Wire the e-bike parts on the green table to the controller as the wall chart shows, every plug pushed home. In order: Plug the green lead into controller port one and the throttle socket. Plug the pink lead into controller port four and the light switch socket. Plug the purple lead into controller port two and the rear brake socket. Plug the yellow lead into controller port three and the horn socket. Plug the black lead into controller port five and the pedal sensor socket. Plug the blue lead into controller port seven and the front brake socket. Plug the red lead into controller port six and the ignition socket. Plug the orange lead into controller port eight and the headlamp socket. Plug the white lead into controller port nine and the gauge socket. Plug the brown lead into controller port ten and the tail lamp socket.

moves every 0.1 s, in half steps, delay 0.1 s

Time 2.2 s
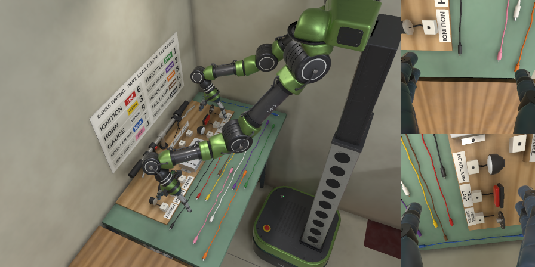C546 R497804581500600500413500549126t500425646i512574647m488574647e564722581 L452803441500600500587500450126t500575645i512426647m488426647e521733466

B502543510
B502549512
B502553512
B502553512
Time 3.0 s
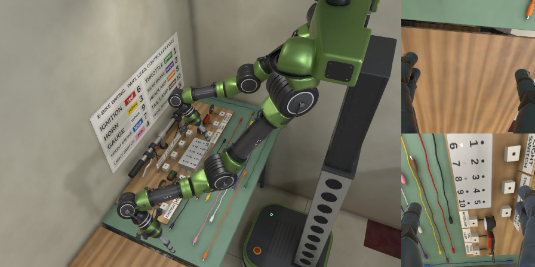C546 R472804538501600500410500544126t500425646i512574647m488574647e540722544 L437805395500600500590500456126t500575645i512426647m488426647e505733427

B500513503
hold
hold
hold
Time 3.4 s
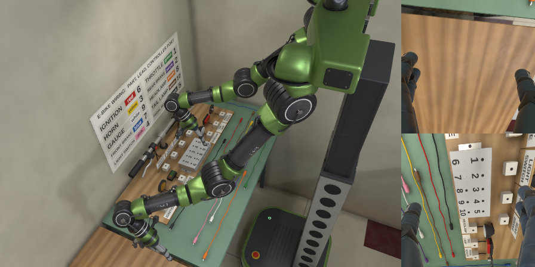C546 R469804533500600500410500543126t500425646i512574647m488574647e537723538 L435804390500600500590500457126t500575645i512426647m488426647e502733420

hold
hold
hold
hold
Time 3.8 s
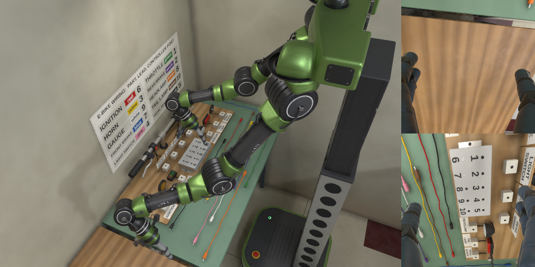C546 R469804534500600500410500543126t500425646i512574647m488574647e536722538 L435804390500600500590500457126t500575645i512426647m488426647e502732420

hold
hold
hold
hold
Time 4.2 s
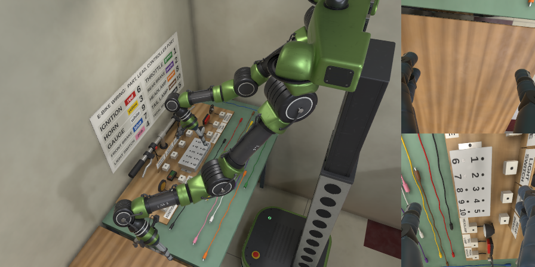C546 R469804533500600500410500543126t500425646i512574647m488574647e536722538 L435804390500600500590500457126t500575645i512426647m488426647e502733420

hold
hold
R504498500 B500500495
B500499481
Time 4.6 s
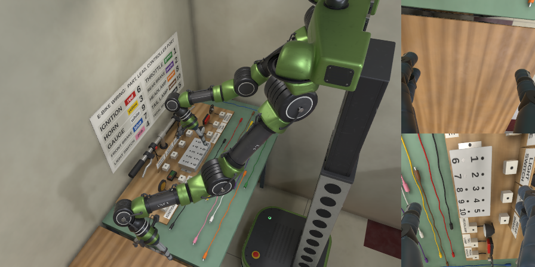C546 R469804534500600500410500543126t500425646i512574647m488574647e536722538 L435804390500600500590500457126t500575645i512426647m488426647e502733420

L504496504 B501498462
B501498447
B501497440
B501497439
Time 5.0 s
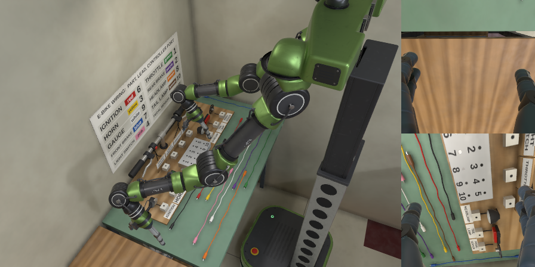C546 R477804549500600500416500554126t500425646i512574647m488574647e543722544 L426804411500600500584500446126t500575645i512426647m488426647e497733431

B501497445
B500498458
B500499476
hold
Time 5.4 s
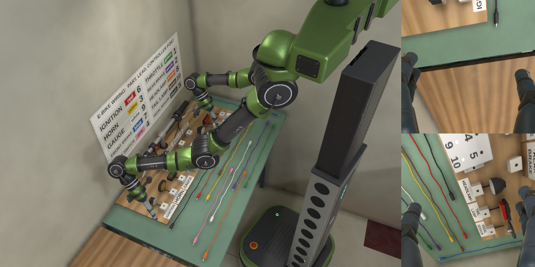C546 R490805568500600500424500565126t500425646i512574647m488574647e554722553 L419804438500600500576500435126t500575645i512426647m488426647e491733448

hold
hold
hold
hold
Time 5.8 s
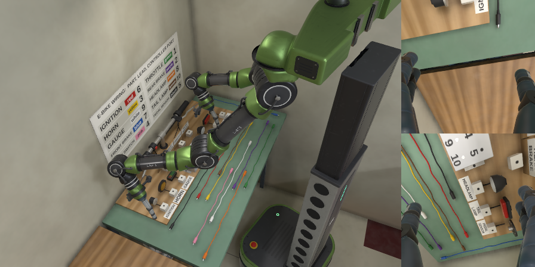C546 R490804567500600500425500566126t500425646i512574647m488574647e555722554 L418804438500600500575500434126t500575645i512426647m488426647e491733450

hold
hold
hold
hold
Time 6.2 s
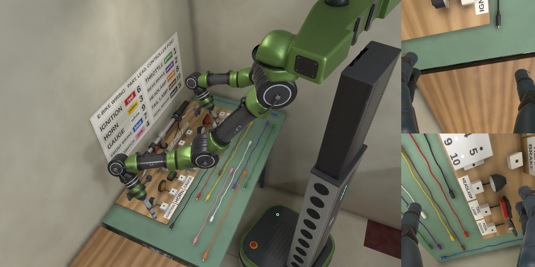C546 R490804568500600500425500566126t500425646i512574647m488574647e555722554 L419804439500600500575500434126t500575645i512426647m488426647e491733450

hold
hold
hold
R511512519505500507500t500504500i500496500m500496500 L513498500500496511500t500496500i500504500m500504500
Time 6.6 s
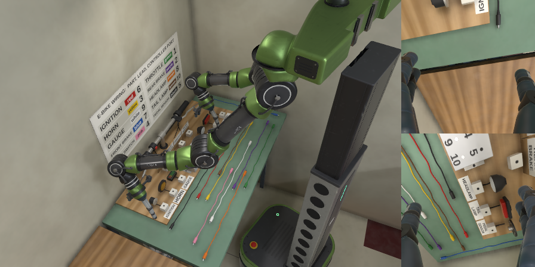C546 R490804568500600500425500566126t500425646i512574647m488574647e555722554 L419804439500600500575500434126t500575645i512426647m488426647e491733450

R520526538508500512500t500512500i500488500m500488500 L525498499500492523500t500488500i500512500m500512500
R529538551510500516500 L540500499500488530500t500488500i500512500m500512500
R533538558512498517500t500511499i500489499m500489499 L549498500499486534500t500489500i500511500m500511500
R537538557512498517500t500511499i500490499m500490499 L558500503499484532500t500489500i500511500m500511500
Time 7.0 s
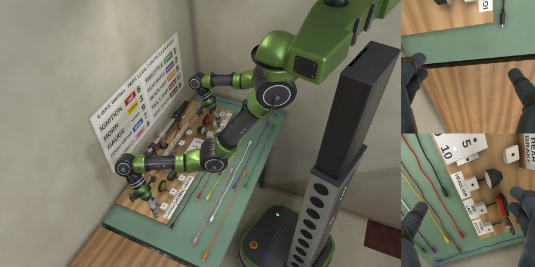C546 R491808573496600503425495566111t500435646i512564647m488564647e560726555 L421804439491600500577507437112t500565646i512436647m488436647e499738450

R539538556514496516500t500511500i500489500m500489500 L566504506501480532500t500489500i500511500m500511500
R543536555514496514500t500512500i500488500m500488500 L577506513502478529500t500489500i500511500m500511500
R544534552514496514500t500513498i500487498m500487498 L588508520503476527500t500489499i500511499m500511499
R550532550513496512500t500512494i500488494m500488494 L596510525504478522500t500489496i500511495m500511495
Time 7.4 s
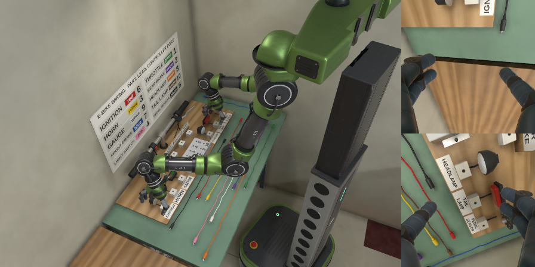C546 R497814582487599510425483563087t500447645i512551647m488551647e568733555 L430805439473596498581522445087t500553646i512448647m488448647e518747450

R553532547514496510500t500513488i500487488m500487488 L600514530505480520500t500489491i500512490m500512490
R559532545514496510500t500512486i500488486m500488486 L602516536505482515500t500487485i500513485m500513485
R560530542513496508500t500511490i500489490m500489490 L601516538505482513500t500488487i500511488m500511488
R563528539513494506500t500511495i500490495m500490495 L598518542505486509500t500489492i500510493m500510493
